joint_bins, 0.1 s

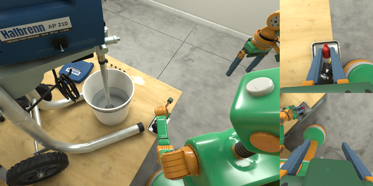R joints 159 19 -141 60 -30 111 -158, 337 -182 526, 0 0 -100, 0 -100 0, 80. L joints 16 -9 -10 80 12 -72 145, 428 20 75, 34 -36 -87, -71 -70 1, 18. Torso joints 676. Camera -13 345 1023, 54 -19 -82, -24 -97 6

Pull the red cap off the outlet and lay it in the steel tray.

128 128 128 128 128 128 128 255 130 128 129 118 129 137 125 0 128
